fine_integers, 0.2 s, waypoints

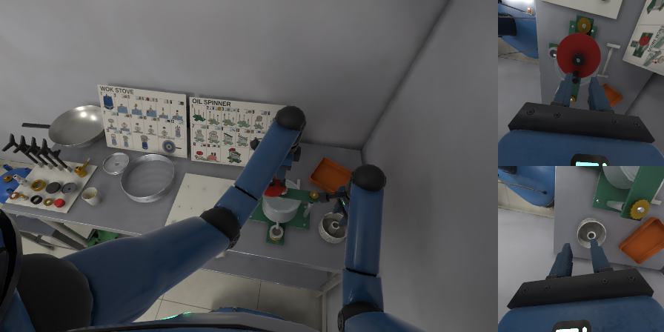R 476 -220 219, 0 0 -100, 93 36 0, 35. L 571 -11 289, -1 0 -100, 100 0 -1, 32. Base. Camera 104 13 951, 58 10 -81, 17 -98 0
47554,-21985,21881,17690,25929,-19,3534,57106,-1108,28888,-22125,-22198,22,3222,0,0,0

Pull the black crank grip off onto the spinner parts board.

47464,-22010,21903,17687,25925,-12,3534,56271,-2086,27606,-22130,-22202,11,3222,-10,8,1
